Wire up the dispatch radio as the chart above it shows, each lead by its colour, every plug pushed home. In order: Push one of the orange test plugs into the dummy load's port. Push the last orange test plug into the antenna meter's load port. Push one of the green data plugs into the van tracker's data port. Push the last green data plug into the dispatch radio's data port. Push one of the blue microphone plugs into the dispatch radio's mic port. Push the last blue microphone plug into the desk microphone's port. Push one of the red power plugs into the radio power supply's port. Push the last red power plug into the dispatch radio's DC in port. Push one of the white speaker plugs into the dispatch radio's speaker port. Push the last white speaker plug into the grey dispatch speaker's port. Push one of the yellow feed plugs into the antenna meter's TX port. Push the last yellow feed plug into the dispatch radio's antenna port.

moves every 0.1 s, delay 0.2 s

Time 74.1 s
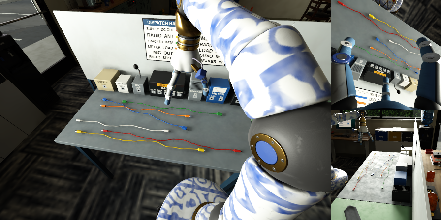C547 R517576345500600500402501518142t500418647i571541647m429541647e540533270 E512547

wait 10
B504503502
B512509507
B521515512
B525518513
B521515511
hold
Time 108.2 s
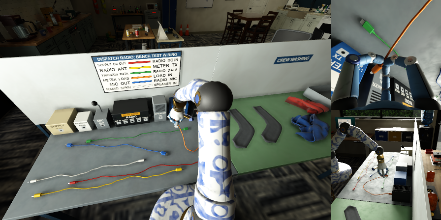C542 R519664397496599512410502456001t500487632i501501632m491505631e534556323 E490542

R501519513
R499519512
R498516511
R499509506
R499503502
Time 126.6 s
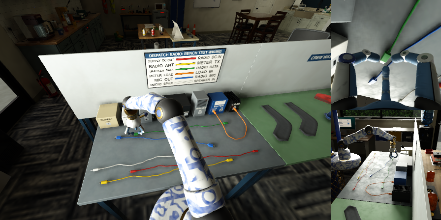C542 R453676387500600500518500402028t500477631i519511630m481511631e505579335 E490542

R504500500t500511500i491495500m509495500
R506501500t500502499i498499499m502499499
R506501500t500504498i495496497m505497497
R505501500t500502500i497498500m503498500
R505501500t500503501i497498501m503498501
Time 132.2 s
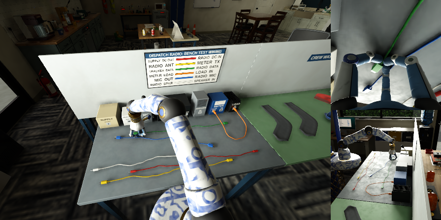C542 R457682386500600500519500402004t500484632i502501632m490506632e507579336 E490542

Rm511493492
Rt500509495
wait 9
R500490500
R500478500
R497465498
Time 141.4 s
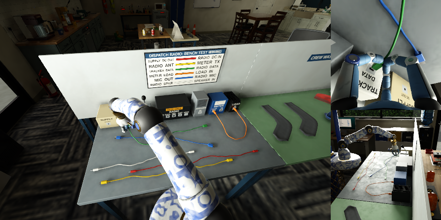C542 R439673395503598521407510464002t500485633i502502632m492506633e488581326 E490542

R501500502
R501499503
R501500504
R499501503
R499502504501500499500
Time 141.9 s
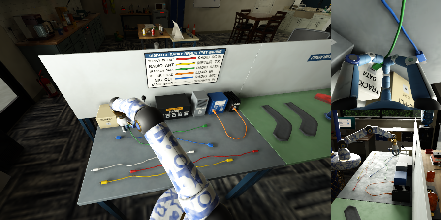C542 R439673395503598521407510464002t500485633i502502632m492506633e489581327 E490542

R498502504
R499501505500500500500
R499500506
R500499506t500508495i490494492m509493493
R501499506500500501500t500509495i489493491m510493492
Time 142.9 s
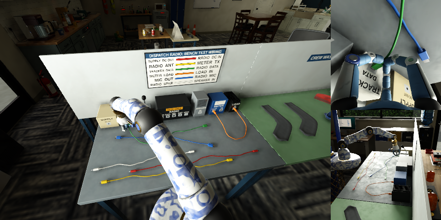C542 R438673398502598521407510464002t500486633i502502632m492506633e488584328 E490542

R500502502
hold
R501500503
hold
R501500504502499502500t500512492i485490486m514490487
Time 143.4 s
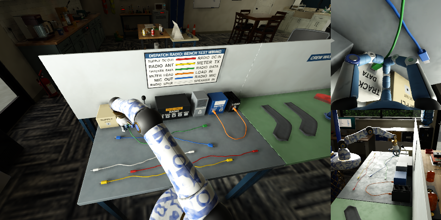C542 R438674397503598521407510465002t500486633i502502632m492506633e487584328 E490542

R502499504504499506500i484490485m515490486
R503497505505500508500
R502497506504500508500t500513491
R500498508503500504500
R500499509502500497500
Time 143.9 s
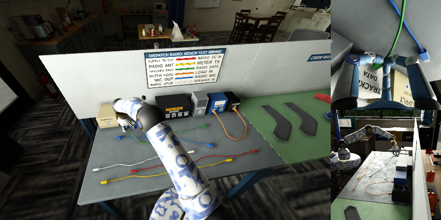C542 R438674398497597525407506464002t500486633i502502632m492506632e490580327 E490542

R499498511502500495500
R500498513501500501500
R500501502500500500500
hold
Rm515489486
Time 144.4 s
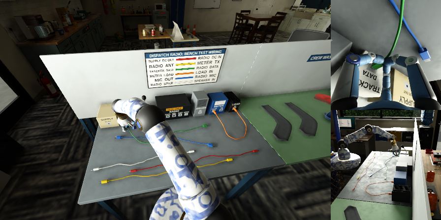C542 R438674398496596527406505466001t500487632i502503632m492506632e490579327 E490542

hold
hold
hold
hold
R502498503t500515489i481488480m518487482
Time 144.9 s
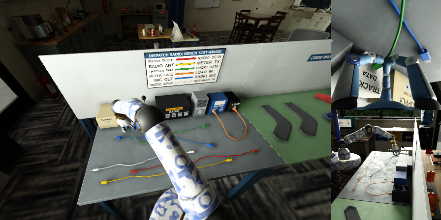C542 R438674397498596527407507465001t500487633i502502632m492506632e489579326 E490542

R503497503i480487479m519487481
R502497505500500501500t500516488
R501497507499500505500
R500498508500500501500m519487481
R500499510501500493500
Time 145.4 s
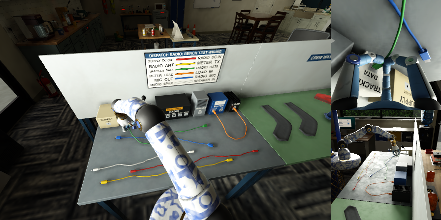C542 R438673398497596527406506465001t500487632i502502632m493506632e490579326 E490542

R499500511501500494500
R500499513500500505500
R501497515501499506500
R501498516502499496500
R500503502499500500500
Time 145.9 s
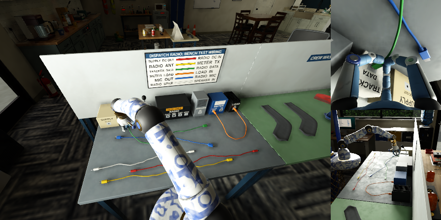C542 R437673399496597525406505466001t500487632i502503632m493506632e489581328 E490542

hold
hold
R500499503
hold
hold
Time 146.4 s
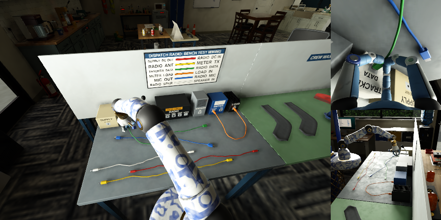C542 R438674398496597525406505466001t500487632i502502632m493506632e490580327 E490542

R501499500
R501500497
R502500495
R501500495t500514490i481488482m518488484
R501499495t500511493i485490487m513490488
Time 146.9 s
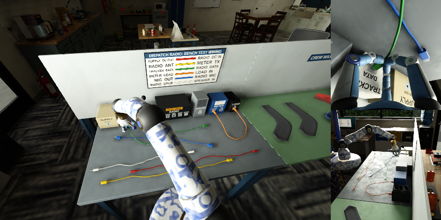C542 R438674397496597525406505466001t500487632i502502632m493506632e490579326 E490542

R501499496t500508494i488492490m510492491
Rt500506496i491494493m507494494
R500500499t500504497i494496496m504496496
Rm505496496
R500500499t500506497i493495495m506495495
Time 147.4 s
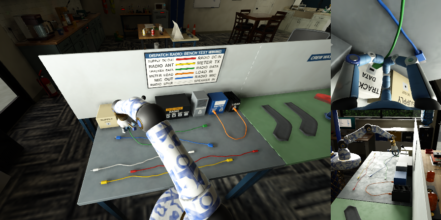C542 R438674395496597525406505466002t500486633i502502633m492506633e491577325 E490542

R500500499501500499500m507494495
R501498500503498498500t500507496i492494494m508494494
R501497500505497496500t500505497i494496496m506496496
R501497500504498497500
hold
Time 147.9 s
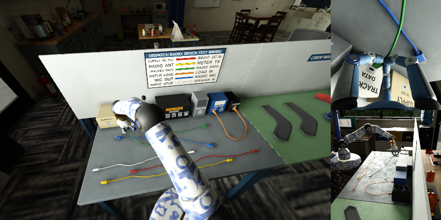C542 R439673395497596527407508465002t500486633i502502633m492506633e490576324 E490542

hold
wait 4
R500500499
hold
hold
R500499500
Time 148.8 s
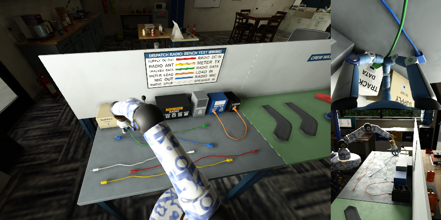C542 R439673395499595530407510464002t500486633i502502633m492506634e489576323 E490542

hold
R500499501
R500498503
R500498504500500501500
R500500504
R499501504
R498502504
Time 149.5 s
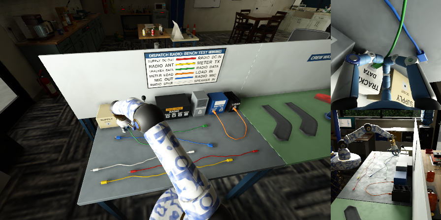C542 R438672396498595530407510464002t500486633i502502633m492506634e489576323 E490542

R498501504
R499501505
R500499506t500506497i493495495m507495495
R500499506t500506496i492495494m507494494
R500498505500500501500t500507496i492494493m508494494
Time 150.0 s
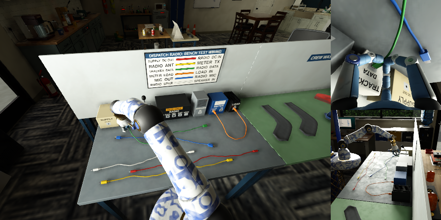C542 R438673398498596530407510464002t500486633i502502633m492506634e489578325 E490542

R500498506i491494492m509494493
R500498506500499501500t500508495i490493492m509493492
R500499505500499501500i490493491m510493492
Rt500509494i489493490m510492491
Ri488492490m511492491
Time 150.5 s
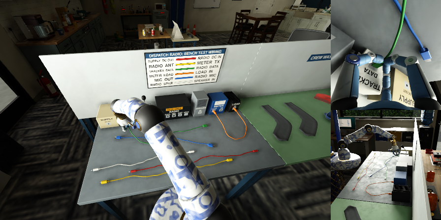C542 R438673398497596529407509464002t500486633i502502633m492506633e489578326 E490542

Rt500510494i488492489m512492490
R501500505500500501500i487492489
R502500506500500502500t500511493i486491488m513491489
R502499506500500503500i486491487m513491488
R501498508500500505500t500512492i485491486m514490487
R500499510500499502500i485490486
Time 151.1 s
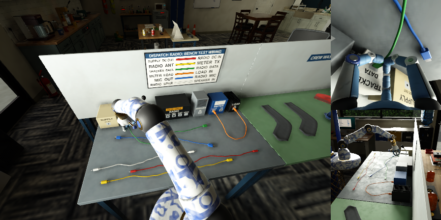C542 R438673398495596529407506464002t500486633i502502633m493506633e490578326 E490542

R500500511501499496500t500513491i484490485m515489486
R499500511
R499499513501500503500t500514491i483489484m516488485
R500498511500500506500
R499497513501500501500
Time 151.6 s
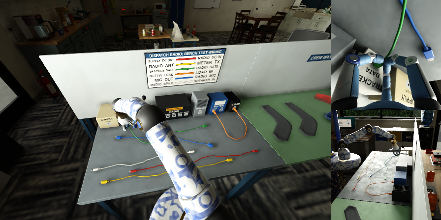C542 R438673400496596528407507463001t500486633i502502633m493506633e490579327 E490542

R499501502500500499500t500513491
R499501501
R500501502
hold
hold
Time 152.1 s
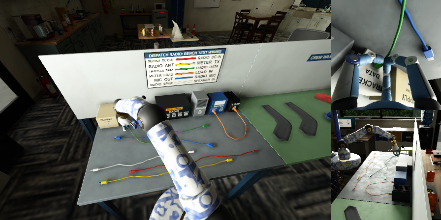C542 R438673399494596528407504464001t500486633i502502633m493506633e491578327 E490542

hold
R500500501
R501500500t500509493i490493489m510492489
Rt500500497i504502496m499499496
R501500500t500493499i515508499m489504499
R500499499t500491502i518509501m488504501
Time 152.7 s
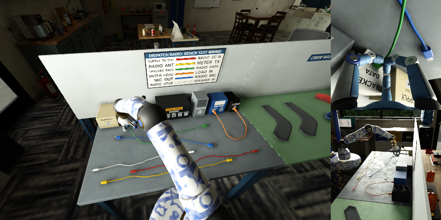C542 R438673399493596528407504464001t500486633i502502633m493506633e491578327 E490542

R500499497t500492502i518509502m488504502
R500499497t500497501i508504502m490503502
R500499496i502501501m492502501
R500497495
R499495494m499500500
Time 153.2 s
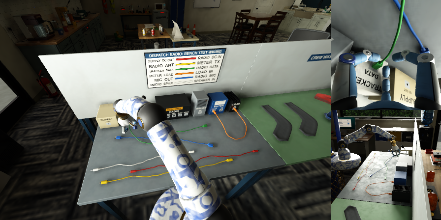C542 R438673398493596528407504464030t500477633i521512633m480512633e491577326 E490542

R499490494i499499500m503499500
R500485492t500497500i502501500m501501500
R502483487
R504484482
R510484477499502500500
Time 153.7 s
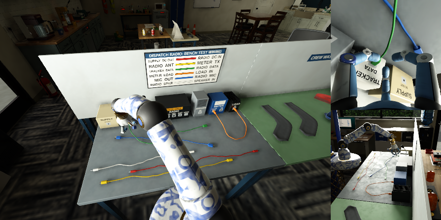C542 R438669395493596528407504464031t500477633i520511633m479512633e492573324 E490542

R519483476498505500500
R534485484498511500500
R547489496497517501500
R556494505495521501500
R561496510495523500500
